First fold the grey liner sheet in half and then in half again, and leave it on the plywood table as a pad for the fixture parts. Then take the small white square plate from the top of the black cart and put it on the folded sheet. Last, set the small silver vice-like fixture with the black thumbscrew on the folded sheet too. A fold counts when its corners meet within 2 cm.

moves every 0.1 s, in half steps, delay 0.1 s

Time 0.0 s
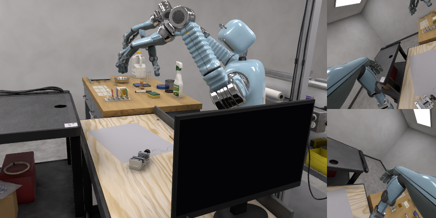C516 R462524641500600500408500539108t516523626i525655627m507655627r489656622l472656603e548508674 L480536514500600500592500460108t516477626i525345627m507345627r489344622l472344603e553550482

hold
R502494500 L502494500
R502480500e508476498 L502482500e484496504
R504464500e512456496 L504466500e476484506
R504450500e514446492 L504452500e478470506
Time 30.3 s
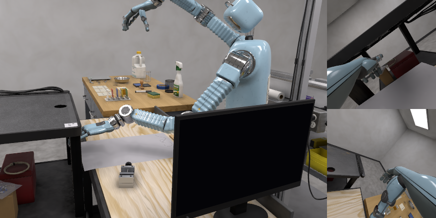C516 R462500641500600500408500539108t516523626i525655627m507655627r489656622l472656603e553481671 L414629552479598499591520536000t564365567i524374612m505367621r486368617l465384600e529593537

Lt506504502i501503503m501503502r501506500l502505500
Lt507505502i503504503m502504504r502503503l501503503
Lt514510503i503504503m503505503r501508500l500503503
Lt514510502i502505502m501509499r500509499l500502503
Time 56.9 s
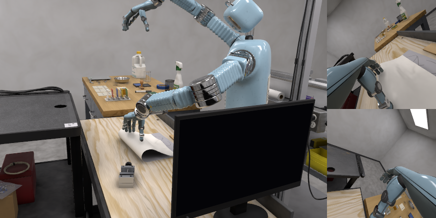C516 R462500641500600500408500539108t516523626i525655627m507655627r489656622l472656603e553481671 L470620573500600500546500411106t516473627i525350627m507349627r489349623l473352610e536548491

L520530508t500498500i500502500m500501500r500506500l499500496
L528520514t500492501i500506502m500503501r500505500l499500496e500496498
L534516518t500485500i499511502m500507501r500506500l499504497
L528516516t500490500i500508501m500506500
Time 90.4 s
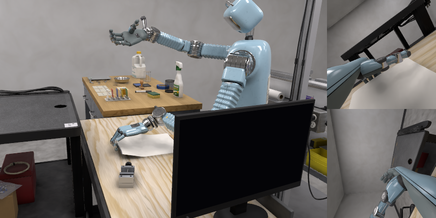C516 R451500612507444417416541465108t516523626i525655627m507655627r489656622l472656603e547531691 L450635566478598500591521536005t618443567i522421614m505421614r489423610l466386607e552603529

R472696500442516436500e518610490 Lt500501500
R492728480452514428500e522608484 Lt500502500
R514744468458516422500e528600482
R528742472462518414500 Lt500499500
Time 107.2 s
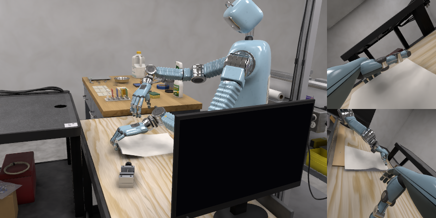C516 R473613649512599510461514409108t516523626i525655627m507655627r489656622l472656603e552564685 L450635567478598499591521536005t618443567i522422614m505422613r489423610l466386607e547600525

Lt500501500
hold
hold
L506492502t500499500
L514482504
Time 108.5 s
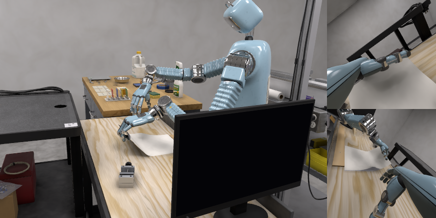C516 R473613649512599510461514409108t516523626i525655627m507655627r489656622l472656603e552564685 L459624570483599502592515537004t618442567i522422614m505422613r489423610l466386607e548600525

hold
hold
L502498502t500499500
L512490506502500496500
L524482510504500492500e494496500
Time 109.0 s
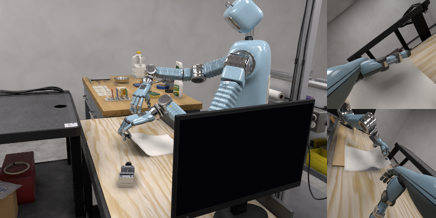C516 R473613649512599510461514409108t516523626i525655627m507655627r489656622l472656603e552564685 L459623571484599501592514537005t618443567i522422614m505422613r489423610l466386607e548600525

L530478512504500490500t500501500
L532478512504500488500
L534482514504500488500
L536488516504500490500t500499500
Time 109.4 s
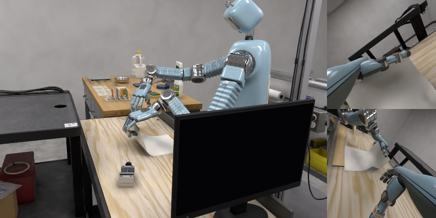C516 R473613649512599510461514409108t516523626i525655627m507655627r489656622l472656603e552564685 L466619573491600504593507537005t618443567i522422614m505422613r489423610l466386607e547600526

L538494516504502490500
L538498514504504488500
L534502514504504488500t500501500
L530504514504504490500
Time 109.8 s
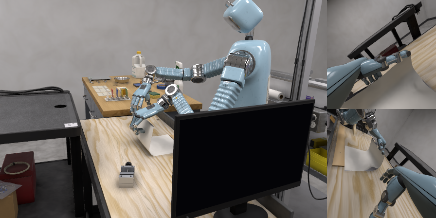C516 R473613649512599510461514409108t516523626i525655627m507655627r489656622l472656603e552564685 L474617576499600507593498536004t618442567i522422614m505422613r489423610l466386607e548601528

L520504508502504494500
Lt500499500
hold
hold
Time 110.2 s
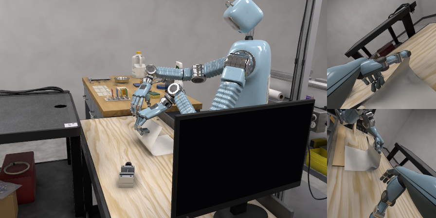C516 R473613649512599510461514409108t516523626i525655627m507655627r489656622l472656603e552564685 L479618578504599509594493533005t618443567i522421614m505422613r489423610l466386607e549602528

Lt500501500
L502498500
L514500504502500496500t500501500
L526504510502502492500t500499500
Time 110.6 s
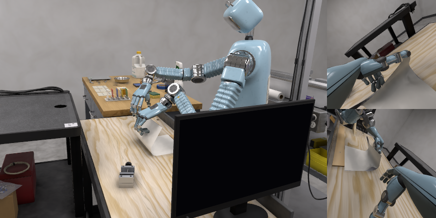C516 R473613649512599510461514409108t516523626i525655627m507655627r489656622l472656603e552564685 L479618578504599509594493533005t618443567i522421614m505422613r489423610l466386607e549602528

L532506514502504490500t500498500
L534506514502506490500
L534510514502506490500t500501500e508502498
L532514514504506492500
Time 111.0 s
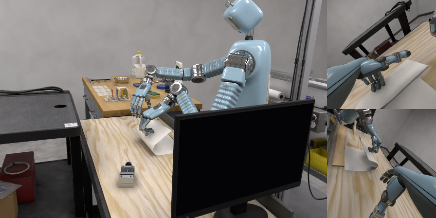C516 R473613649512599510461514409108t516523626i525655627m507655627r489656622l472656603e552564685 L486619581511599511594486530004t618442567i522421614m505422613r489423610l466386607e551603529

L532516512504506492500
L532518512502506490500t500499500
L528520512502506490500
L524518512502506492500
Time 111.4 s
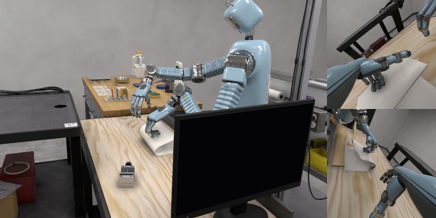C516 R473613649512599510461514409108t516523626i525655627m507655627r489656622l472656603e552564685 L493623584518598512594479526005t618443567i522421614m505422613r489423610l466386607e554604529

L514512506t500501500
L506504502
hold
Lt500499500
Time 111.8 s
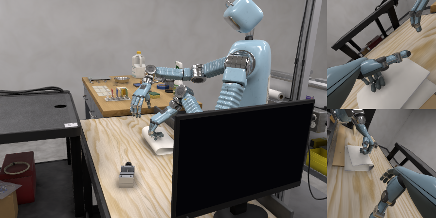C516 R473613649512599510461514409108t516523626i525655627m507655627r489656622l472656603e552564685 L497625585522597512594476523005t618443567i522421614m505422613r489423610l466386607e557605529

hold
hold
L508506502500502500500t500501500
L516516502500504500500
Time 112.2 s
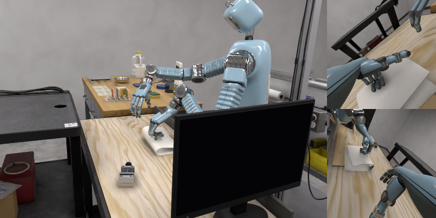C516 R473613649512599510461514409108t516523626i525655627m507655627r489656622l472656603e552564685 L497625586522597512594476523004t618442567i522421614m505422613r489423610l466386607e557605529

L518522502500506500500
L516524502500506500500t500499500
L510524500500504500500
L506522500
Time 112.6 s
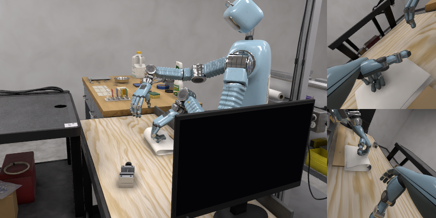C516 R473613649512599510461514409108t516523626i525655627m507655627r489656622l472656603e552564685 L500630586522597511595476519005t618443567i522421614m505422613r489423610l466386607e561605527

L504514500500502500500t500501500
hold
hold
Lt500499500
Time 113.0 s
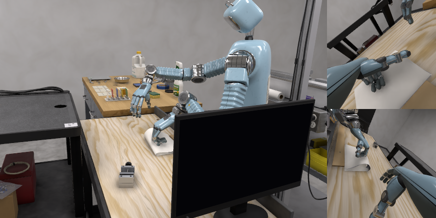C516 R473613649512599510461514409108t516523626i525655627m507655627r489656622l472656603e552564685 L501633586523597511595476518005t618443567i522421614m505422613r489423610l466386607e563605526

hold
L500506500
L500512500t500501500
L502516502502500500500
L502514502
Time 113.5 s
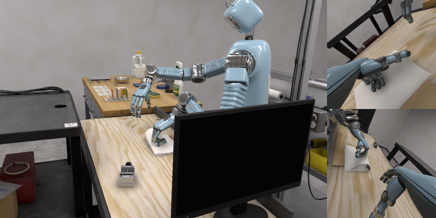C516 R473613649512599510461514409108t516523626i525655627m507655627r489656622l472656603e552564685 L501634586523597511595476518004t618442567i522421614m505422613r489423610l466386607e563605525

L502508500t500499500
hold
L502506500500500500500
Lt500501500
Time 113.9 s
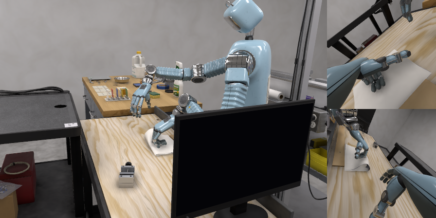C516 R473613649512599510461514409108t516523626i525655627m507655627r489656622l472656603e552564685 L501636586522597512595476518004t618442567i522422614m505422613r489423610l466386607e565605525

L502504500
hold
L502506500t500499500
hold
L502506500
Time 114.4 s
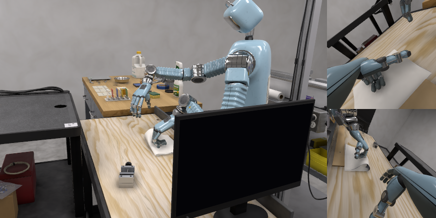C516 R473613649512599510461514409108t516523626i525655627m507655627r489656622l472656603e552564685 L501636586522597512596476518005t618443567i522422614m505422613r489423610l466386607e565605525

Lt500501500
L502508500
hold
Lt500499500
hold
R502500496t500505500i500494500m500494500r500494500l500497503
R512500476t500509502i500488500m500488500r500488500l500491503 Lt500501500
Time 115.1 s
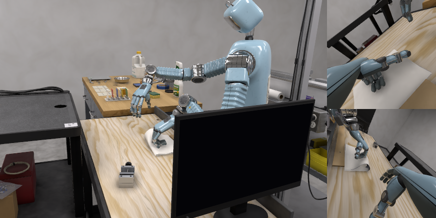C516 R473613649512599510461514409108t516523626i525655627m507655627r489656622l472656603e552564685 L501636586521597512596477518004t618442567i522422614m505422612r489423610l466386607e565605525

R522502454t500511501i500488500m500488500r500488500
R528502444t500511500i500489500m500488500r500489500l500489500
R528502442t500506499i500495500m500495500r500495500l500496499 Lt500499500
R530502442t500502499i500496500m500496500r500496500l500496500
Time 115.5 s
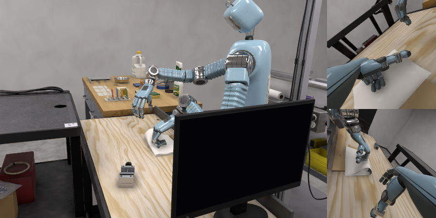C516 R477613641512599510461514409091t516534628i525642627m506642627r489643622l472645607e555568686 L501636586521597512596477518005t618443567i522422614m505422612r489423610l466386607e565605525

R530500444l500499500
R528500444t500503498 Lt500501500
R528504442t500502500
R526508442i500499500m500499500
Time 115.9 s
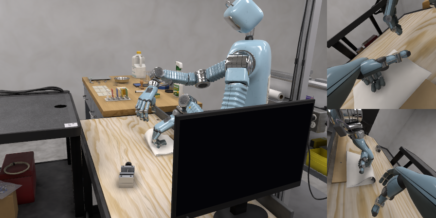C516 R484613628512599510460514409085t516536627i525638627m506638627r489639622l472641607e558572686 L501636586522597512596477518003t618442567i522422614m505422612r489423610l466386607e565605525

R524514446t500503500i500497500m500498500 Lt500499500
R518528456t500502500i500499500m500499500
R508542470t500504500i500498500m500499500
R494552480t499500500i500502500m500501500 Lt500501500
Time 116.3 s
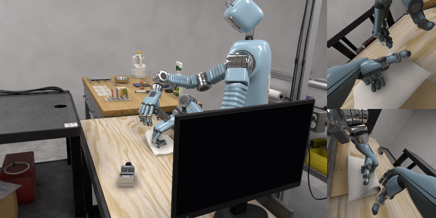C516 R489617616512599510461514409080t516540627i525636627m506637627r489639622l472641606e559576683 L501636586521597512596477518004t618442567i522422614m505422612r489423610l466386607e565605525

R484554488t500499500
R482546492
R484534494 Lt500499500
R490518496
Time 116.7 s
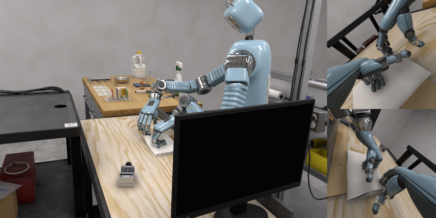C516 R486628613512599510461514409081t516540627i525637627m506638627r489639622l472641606e558580677 L501636586521597512596477518005t618443567i522422614m505422612r489423610l466386607e565605525

hold
Ri500504500 Lt500501500
hold
Lt500501500
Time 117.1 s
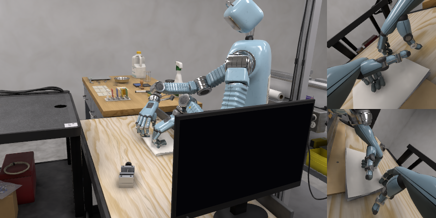C516 R485630613512599510461513409080t516540627i525636628m506638627r489639622l472641606e558580676 L501636586521597512596477518004t618442567i522422614m505422612r489423610l466386607e565605525

R500504500i501504500 Lt500499500
Ri501505499m500500501
R500506500
Lt500501500
Ri500505499
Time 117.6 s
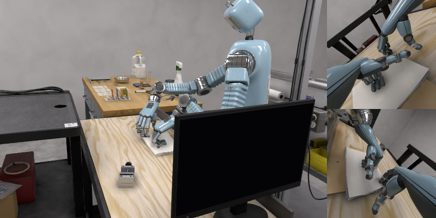C516 R485631613511599509461513409081t516540627i525637628m507638627r489639622l472641606e558580676 L501636586521597512596477518004t618442567i522422614m505422612r489423610l466386607e565605525

hold
Lt500499500
hold
hold
R496490498m500498500r500499500 Lt500501500
